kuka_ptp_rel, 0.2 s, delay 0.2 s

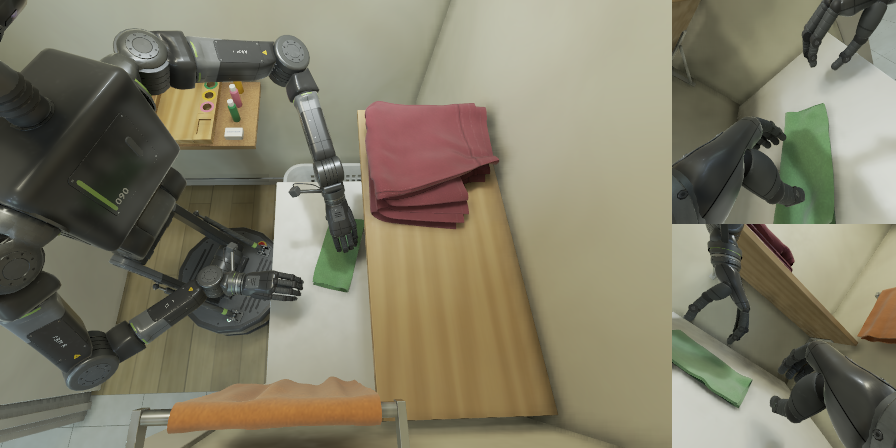R joints 5 29 -62 101 -82 -48 105, 402 -45 92, 76 19 -62, 60 15 79, 35, tips 15 22 124, 21 71 125, 4 72 125, -13 73 122, -28 74 109. L joints 64 46 -94 94 68 -29 -6, 474 141 88, 10 2 -100, -53 85 -3, 76, tips 15 -1 125, 21 -92 125, 4 -93 125, -13 -94 121, -27 -95 107. Torso joints 384. Base. Camera 551 -192 987, -10 38 -92, 95 31 3

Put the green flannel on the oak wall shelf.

R: GRIP(34.7)
L: PTP_REL {A1 -0.73, A2 -2.24, A3 0.53, A4 -4.17, A5 9.65, A6 -1.00, A7 -15.16}
L: GRIP(78.2)
